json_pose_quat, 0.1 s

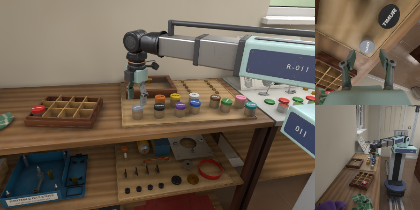R 526 -460 96, 0 0 -100, -52 85 0, 62. Base. Camera 641 278 487, -23 -84 -49, -97 24 4
{"arm": {"position": [0.526, -0.460, 0.096], "rotation": [0.001, -0.271, 0.963, -0.001], "gripper": 0.062}, "base": [0.000, 0.000, 0.000]}

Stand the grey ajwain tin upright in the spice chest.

{"arm": {"position": [0.522, -0.463, 0.078]}}
